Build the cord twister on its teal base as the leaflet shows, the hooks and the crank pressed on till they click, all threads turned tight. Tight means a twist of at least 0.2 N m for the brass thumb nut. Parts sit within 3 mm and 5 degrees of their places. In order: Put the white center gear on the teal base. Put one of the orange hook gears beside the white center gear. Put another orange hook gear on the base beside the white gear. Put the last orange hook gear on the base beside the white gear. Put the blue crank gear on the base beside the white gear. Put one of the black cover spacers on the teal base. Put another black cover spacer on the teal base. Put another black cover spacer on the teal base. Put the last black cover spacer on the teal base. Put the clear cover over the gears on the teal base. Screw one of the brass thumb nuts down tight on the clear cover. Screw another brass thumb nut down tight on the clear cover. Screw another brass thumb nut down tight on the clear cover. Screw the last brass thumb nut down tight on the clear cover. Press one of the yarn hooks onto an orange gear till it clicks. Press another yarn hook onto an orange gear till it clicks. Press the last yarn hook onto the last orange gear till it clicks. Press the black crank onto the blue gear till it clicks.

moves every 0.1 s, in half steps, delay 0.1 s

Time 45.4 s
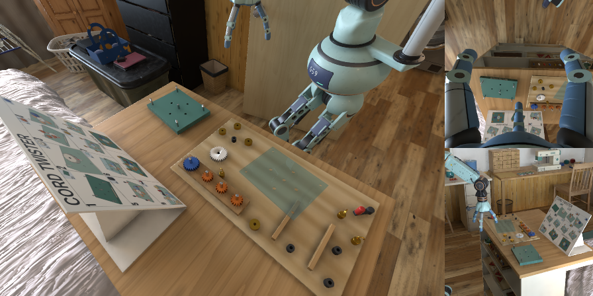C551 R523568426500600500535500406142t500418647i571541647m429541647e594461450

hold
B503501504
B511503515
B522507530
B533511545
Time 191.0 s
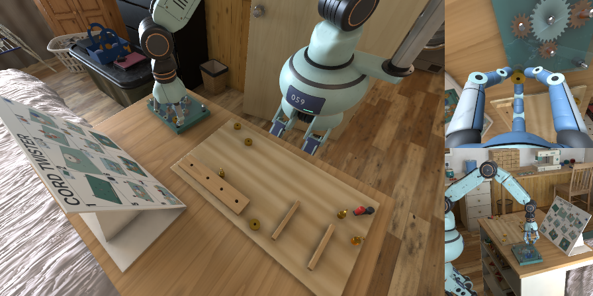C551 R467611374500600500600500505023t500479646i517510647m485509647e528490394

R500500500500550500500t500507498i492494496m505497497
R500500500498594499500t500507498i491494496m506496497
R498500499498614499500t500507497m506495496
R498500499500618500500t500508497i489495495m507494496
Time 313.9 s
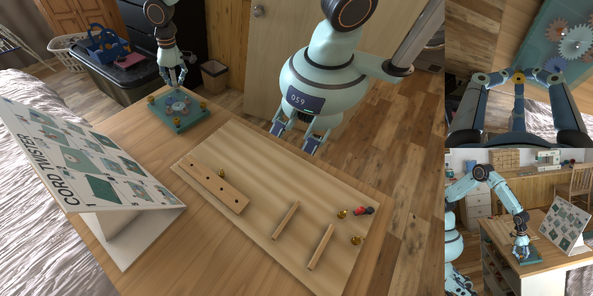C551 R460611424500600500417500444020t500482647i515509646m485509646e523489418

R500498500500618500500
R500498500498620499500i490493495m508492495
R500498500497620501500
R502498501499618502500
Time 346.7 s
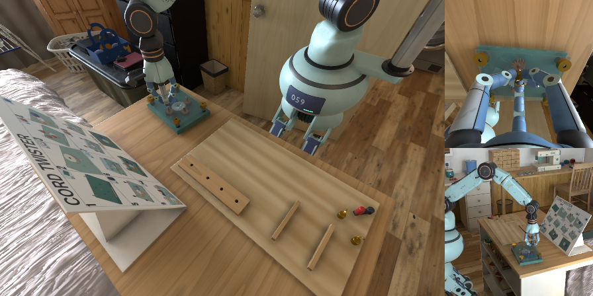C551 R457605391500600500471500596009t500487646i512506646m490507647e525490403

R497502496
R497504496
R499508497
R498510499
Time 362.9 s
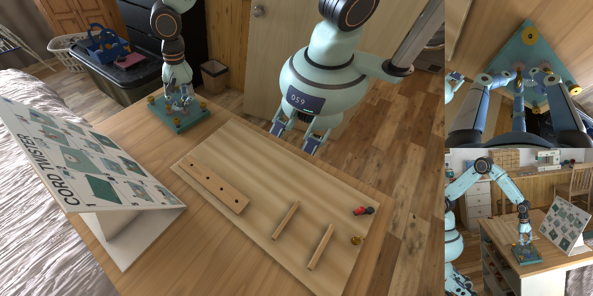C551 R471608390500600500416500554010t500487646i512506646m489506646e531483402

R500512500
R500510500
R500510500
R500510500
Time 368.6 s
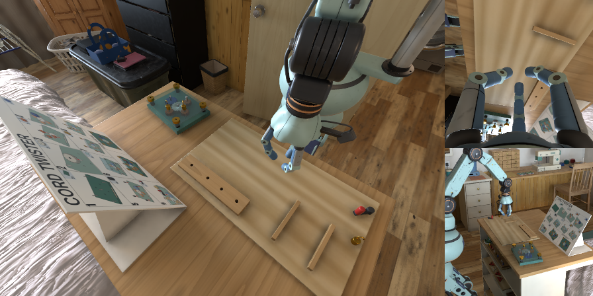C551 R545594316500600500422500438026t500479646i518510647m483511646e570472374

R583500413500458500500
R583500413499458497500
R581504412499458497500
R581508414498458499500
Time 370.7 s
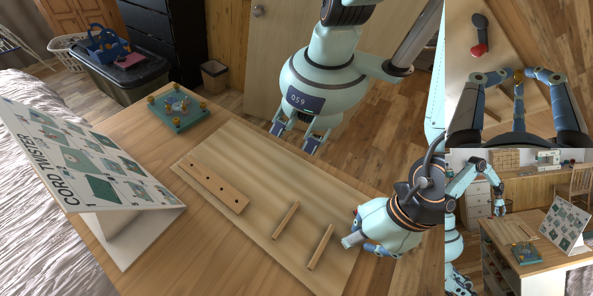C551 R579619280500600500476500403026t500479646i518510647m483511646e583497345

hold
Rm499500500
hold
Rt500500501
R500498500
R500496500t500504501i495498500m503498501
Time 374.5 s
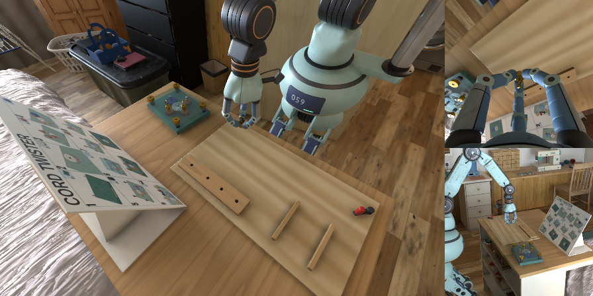C551 R515594354501600499476499403010t500488646i512507647m489506646e561466390

R420500593
R421500591502500501500
R423500592
R424500590
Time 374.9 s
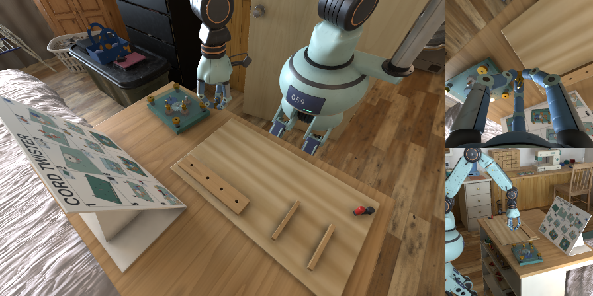C551 R496594377501600499475499403010t500488646i512507647m489506646e552468399

R421502591
R422504589
R426510586
R434518577m519490488
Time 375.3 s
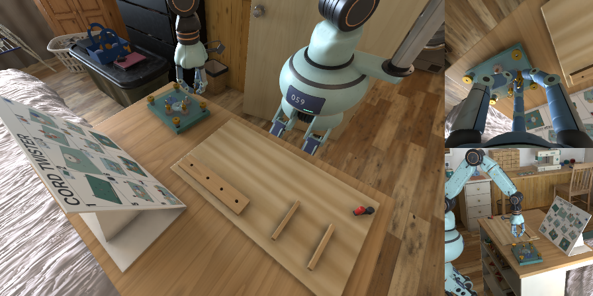C551 R481595394501600499475499403010t500488646i512507647m489506646e544471404

R451532556
R471544533
R487540514
R496530503t501513493i482488488m516492490
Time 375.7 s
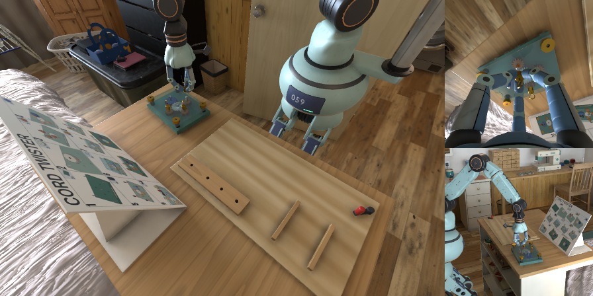C551 R472603405500600499475500403010t500488646i512507647m489507646e533479409

R500516500t501511494i484489489m514493491
Rt501511495i484490490m513493492
hold
R501500498t501511494
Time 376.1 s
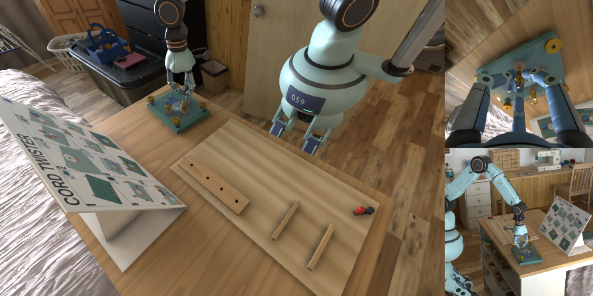C551 R472605405500600500475500403010t500488647i512507647m489507646e532480408

hold
hold
R500502500
R499506497
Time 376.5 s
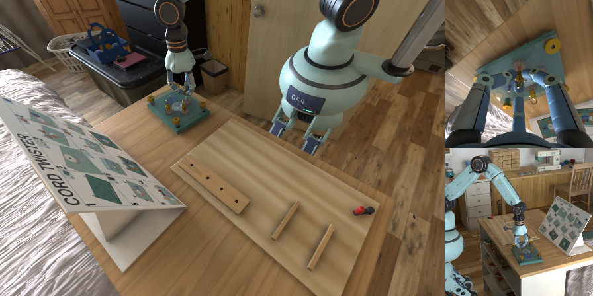C551 R472605405500600500475500403010t500488646i512507647m489507646e533480408

R499510497
R498510499
R500510500
R500510500
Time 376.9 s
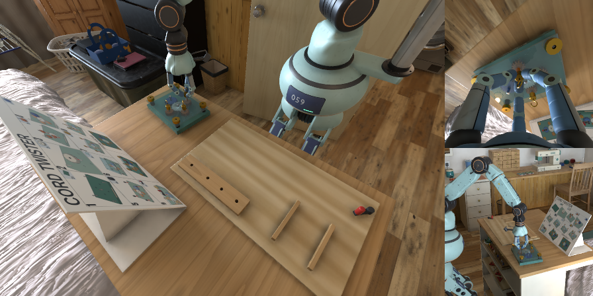C551 R472607404500600500475500403010t500488646i512507647m489507646e532481408

R500510500
R500508500
R500510500t501512494i483489489m514493492
R500510500t501512494
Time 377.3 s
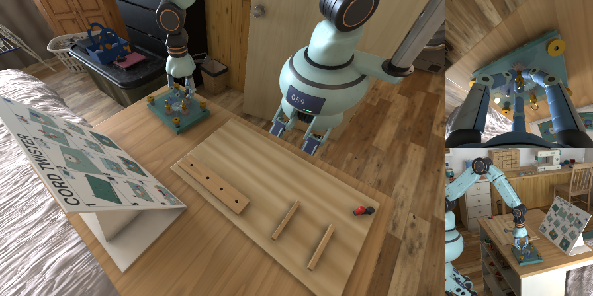C551 R472609404500600500475500403010t500488646i512507647m489507646e531482408

R500510500t501512494
R500510500t501512494i483490489
R501510498t501514493i481489488m516492491
R501508498t501515492i480488486m518491489
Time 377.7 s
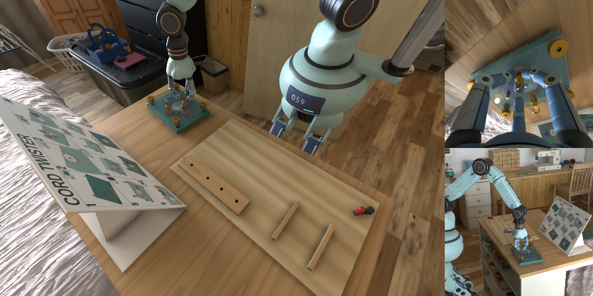C551 R472611404500600500475500403009t500488646i512507646m489506646e530483408

Rt501516492i479487486m519490489
R500500500t501516492
Rt501516492
R501502498
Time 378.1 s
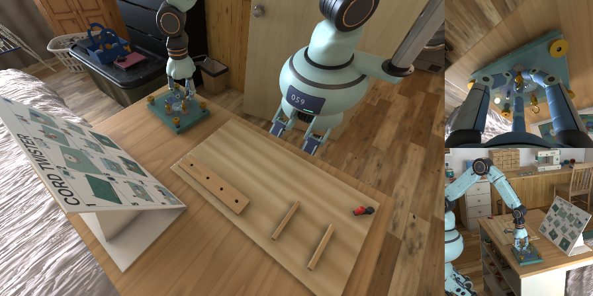C551 R472611404500600500475500403009t500488646i512507646m489506646e530483408

hold
hold
hold
Rt501522487i472483478m526487481
Rt501532477i462478462m536481466
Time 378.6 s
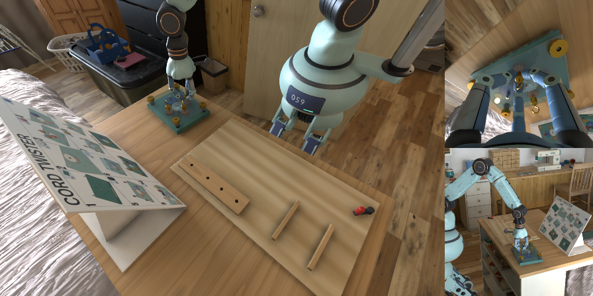C551 R472611404500600500475500403009t500488646i512507646m489506646e530483408

Rt501532476i461477461m537480465
R501506498t501532477m536481466
R501510498t501531477i461476460
R501512498t501531478
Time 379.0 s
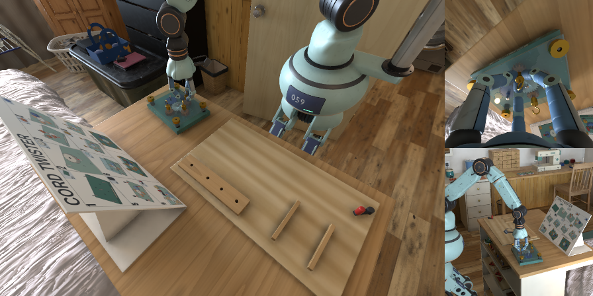C551 R472611405500600500475500403007t500489645i511507646m490505645e529483408

R501516498t501531478
R501518498t501531477i462476461
R502520496i462478463m537481465
R502524496
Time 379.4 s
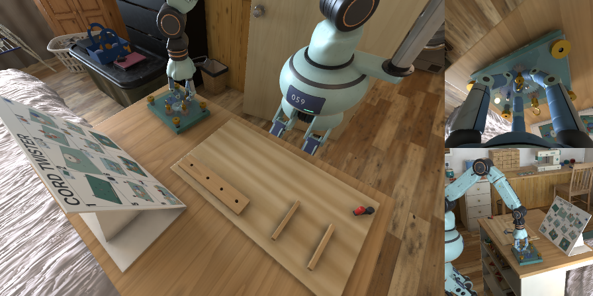C551 R471612405500600500475500403007t500489645i511507645m490504644e529484408

R502526496
R499500497
hold
hold
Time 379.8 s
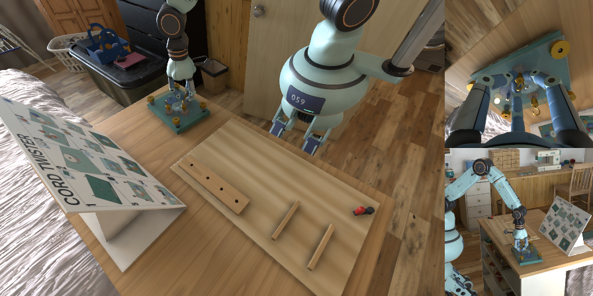C551 R472612405500600500475500403007t500491644i507511645m488499644e529483408

Ri469472466m532494473
hold
Rt500527481i475470469
Rt500527480
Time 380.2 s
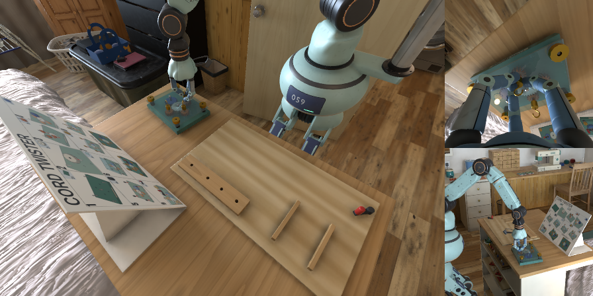C551 R473612405501600500475500403006t500493643i498514642m493490640e529483408

hold
R493500497t500516490i485481485m520496486
R493498497t500502499i498498499m502500499
Rt500498500i502501500m498502500
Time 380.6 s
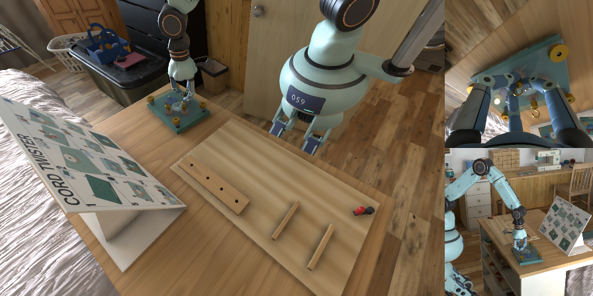C551 R473612405501600500475500403008t500493643i498514643m492488640e529483408

Rt500496500i503502500m497504501
R493494497t500492501i509501501m493508503
R495482497t500490502i512502502m492515505
R498464499t500489502i515496503m492514505
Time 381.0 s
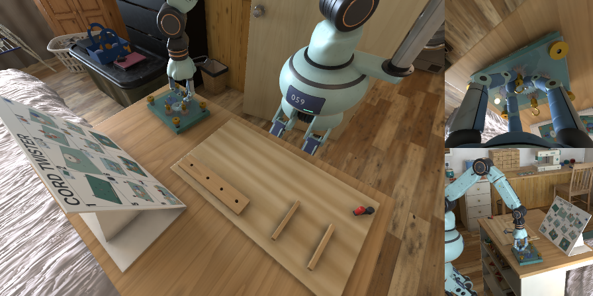C551 R472611404500600500475500403015t500486644i505516644m487492641e529483408

R502444501t500496502i510495503m497513504
R514436489500498500500t500498501i506495501m499509502
R539440465500494500500i503498501
R566454441500490500500m499503501
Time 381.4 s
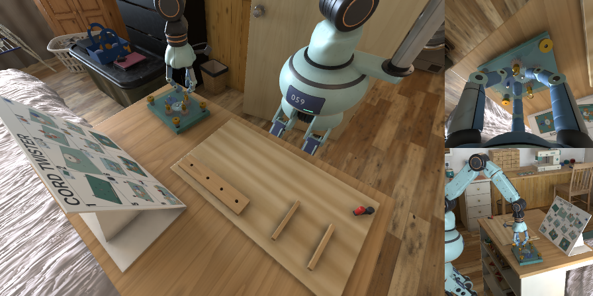C551 R474599402500600500476500403024t500479646i517511646m483508646e535477408

R584474425501486498500
R592490418501482498500
R593498416500480500500m500501500
R596500415498478499500
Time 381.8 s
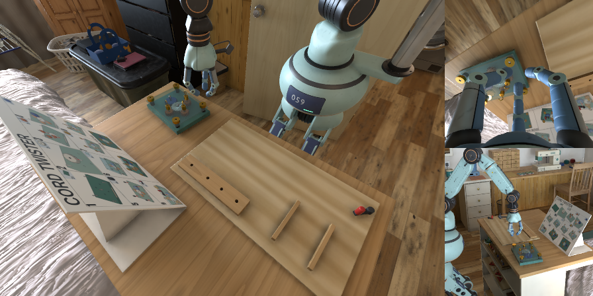C551 R492594386499600500487500401026t500479646i518511647m482510647e549468403

R596500415499478497500
R596502415499478497500
R596502415499478497500
R596500415498480499500
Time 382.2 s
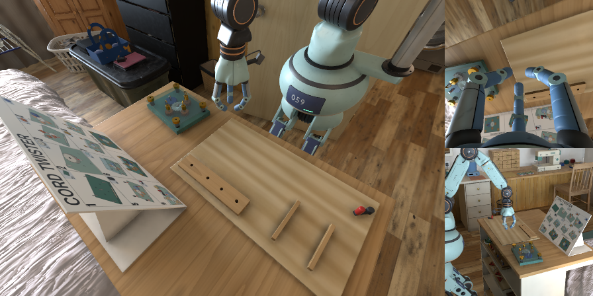C551 R516594366499600501506501400026t500479646i518511647m482510647e562463396

R595500417498480499500
R595500417499478497500
R594502414499478497500
R597502413499478497500
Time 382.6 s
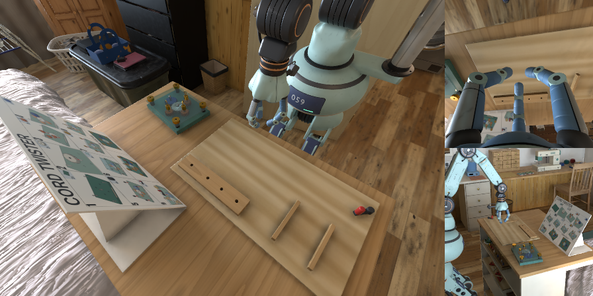C551 R535594350499600501520501402026t500479646i518511647m482510647e569462392

R596500415499480497500
R596500415499480497500
R597500413498478499500
R595502412498478499500
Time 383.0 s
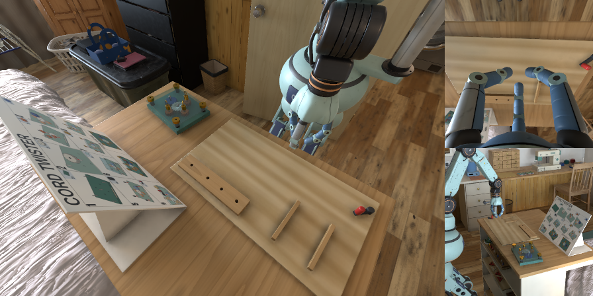C551 R558594330499600501537501407026t500479646i518511647m482510647e577464383

R597502413499478497500
R596502415499480497500
R594504414499480497500
R590514417497480496500
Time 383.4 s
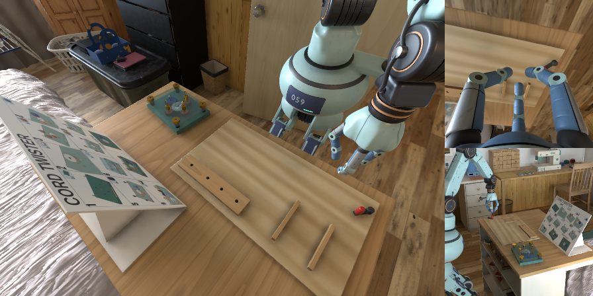C551 R579594312499600501551501414026t500479646i518511647m482510647e584469372

R585530423498480499500
R566546441498482499500
R543558461499486497500
R521556479499490497500
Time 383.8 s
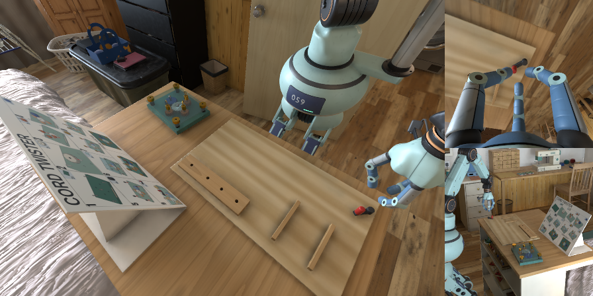C551 R593602300499600501561501421026t500479646i518511647m482510647e589476362

R507544490498496499500
R502526496
R500512500
hold
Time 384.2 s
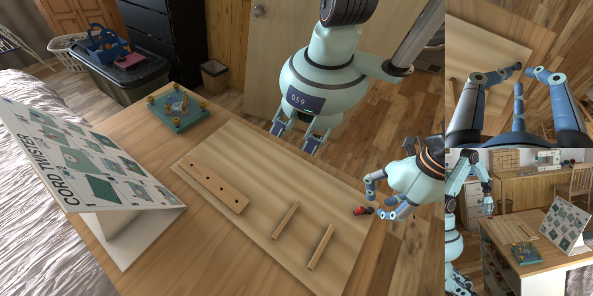C551 R595610298500600500563500423026t500479646i518511647m482510647e590482356

hold
hold
R500512500
R497528501
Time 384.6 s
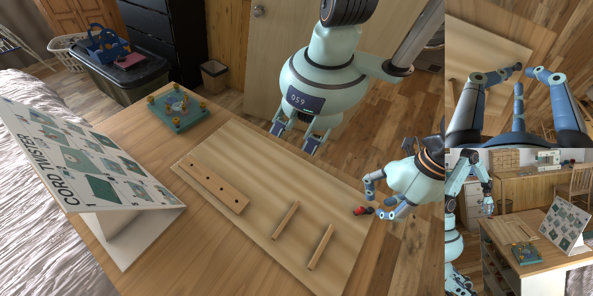C551 R595611298500600500563500423026t500479646i518511647m482510647e590482355

R497538501
R500538500
R500530500
R500520500
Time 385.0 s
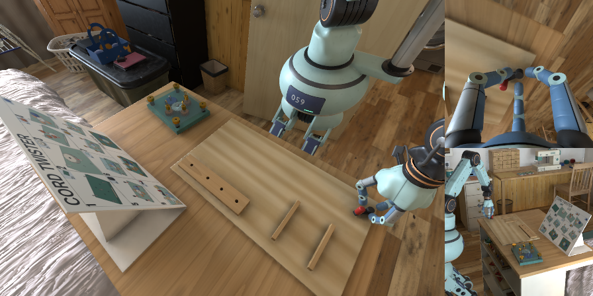C551 R595618298500600500563500422026t500479646i518511647m482510647e590487351

R500510500
hold
R500502500
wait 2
R500500500i501500500
R500498500t500505500i496497500m504498500
R500496500
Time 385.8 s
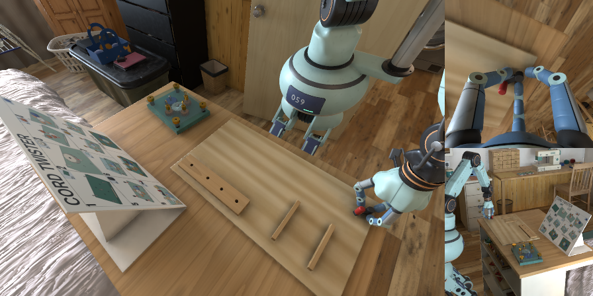C551 R595619298500600500563500422024t500480646i517510647m483510647e590487351

Rt500505500i496497500m504498500
Rt500505500i495498500m504497500
Rt500505500i495498500m504497500
Rt500505500i495497500m504497500
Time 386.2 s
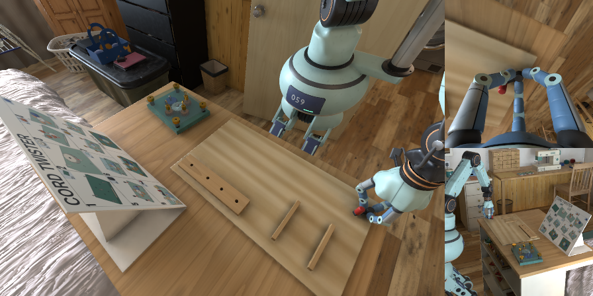C551 R595619298500600500563500423014t500486647i513507647m487508647e590487351

Rt500503498i495497497m505497497
Rt500509495i487492492m513493492
Rt500515491i481489486m520489486
Ri481489486
R500498500i481490487
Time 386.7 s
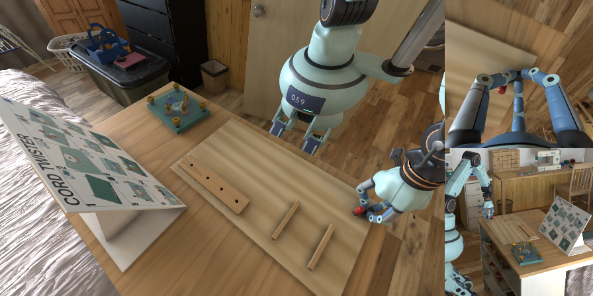C551 R595619298500600500563500423010t500487646i511506646m488507646e590487351

R500488500
R500474500
R499454502i482490488
R496436505
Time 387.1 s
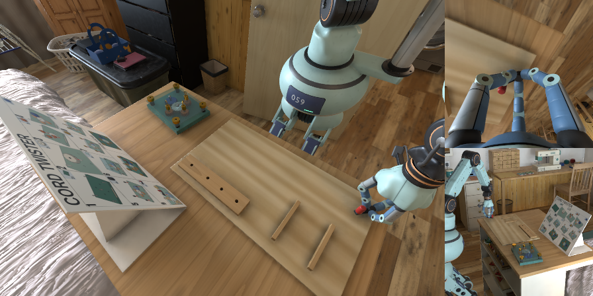C551 R595615298500600500563500423010t500487646i511506646m488507646e590484354

R482420516500504500500
R461416530500510500500
R435434553500514500500
R414458570502518501500
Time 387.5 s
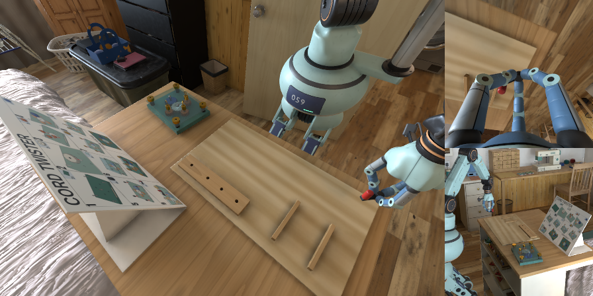C551 R589598303500600499559499420010t500487646i511506646m488507646e586472367

R402478575503520499500
R401494577503522499500
R400500581502522501500
R400502581501522503500
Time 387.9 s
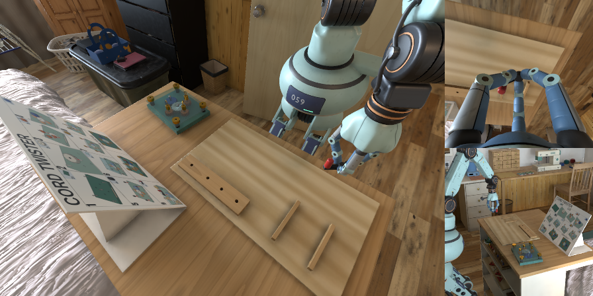C551 R568594319501600500546499411010t500487646i511506646m488507646e578466378

R400502581501524503500
R400500579502522501500
R398500580502522501500
R398500580501522503500
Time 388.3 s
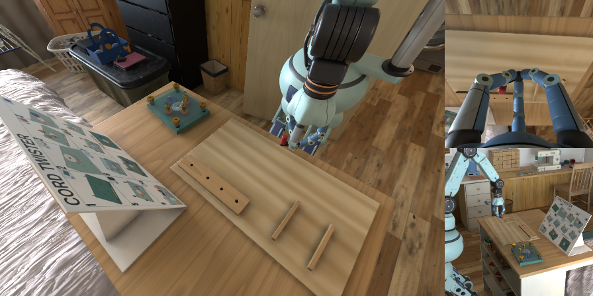C551 R549594334501600500533499406010t500487646i511506646m488507646e573464385

R400502581501522503500t500515492i481491489m519489488
R400502581502524501500
R398502580502524501500
R399500578501522503500
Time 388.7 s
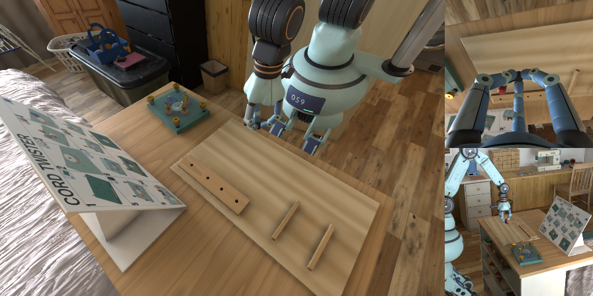C551 R524594354501600499514499401010t500487646i511506646m488507646e563464392

R398500580501522503500
R400500581502522501500
R400502581502522501500
R398502580504522502500
